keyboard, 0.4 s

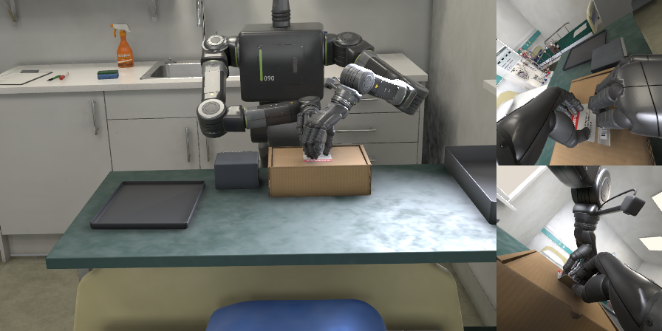R 172 521 1735, -8 64 -76, 0 -76 -64, 0, tips 15 40 124, 21 53 125, 4 52 124, -13 51 123, -28 51 110. L 169 528 1675, -6 100 -3, 88 6 46, 35, tips 15 -22 124, 21 -72 125, 4 -72 125, -13 -72 122, -28 -75 109. Base. Camera 628, -1 32 95, 100 4 0

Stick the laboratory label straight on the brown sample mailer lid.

R> r4 w1 z7 thumb 0 -8 0 index 0 7 0 middle 0 8 0 ring 0 7 -1 little 0 8 0 L> f1 z2 thumb -1 0 1
